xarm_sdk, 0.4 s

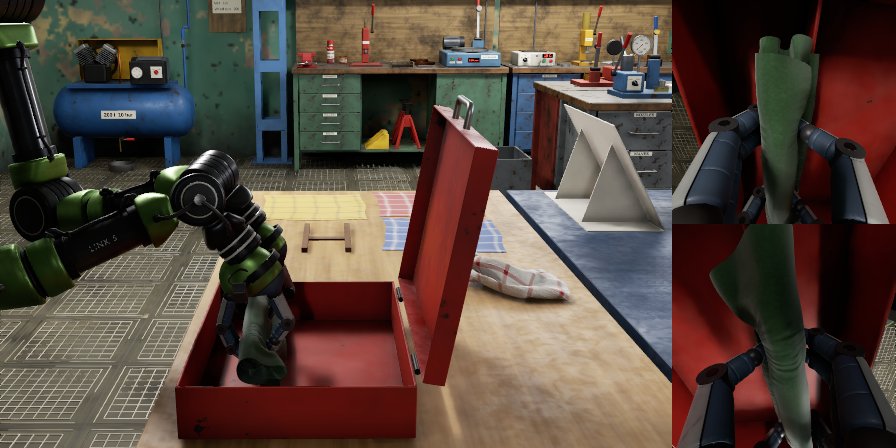R 533 -77 63, 1 0 -100, -100 0 -1, 14, tips 0 -16 142, 12 15 146, -12 14 145. L 528 54 63, 2 0 -100, 100 0 2, 2, tips 0 10 140, 12 -9 144, -12 -10 145. Base. Camera 671 -1135 545, -2 96 -27, 100 2 0
right.set_servo_cartesian([533.3, -76.9, 63.2, -179.3, -0.1, -90.0])
right.set_gripper_position(94)
right.move_thumb(0.0, -16.5, 141.8)
right.move_index(11.5, 14.6, 145.7)
right.move_middle(-11.5, 14.5, 145.3)
left.set_servo_cartesian([527.9, 54.1, 62.5, 179.1, 0.1, 89.9])
left.set_gripper_position(13)
left.move_thumb(0.0, 9.9, 140.4)
left.move_index(11.5, -8.6, 144.5)
left.move_middle(-11.5, -9.7, 144.8)
base.move(0.0, 0.0, 0.0)

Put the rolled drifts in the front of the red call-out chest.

right.set_servo_cartesian([512.2, -77.0, 48.4, -177.3, -0.2, -89.9])
right.set_gripper_position(0)
right.move_thumb(0.0, 8.0, 129.5)
right.move_index(11.5, -10.3, 133.7)
right.move_middle(-11.5, -9.3, 134.3)
left.set_servo_cartesian([507.8, 54.0, 48.4, 177.3, 0.2, 89.9])
left.set_gripper_position(0)
left.move_thumb(0.0, -11.8, 128.5)
left.move_index(11.5, 12.1, 134.0)
left.move_middle(-11.5, 11.9, 133.7)
base.move(0.0, -0.2, 0.0)
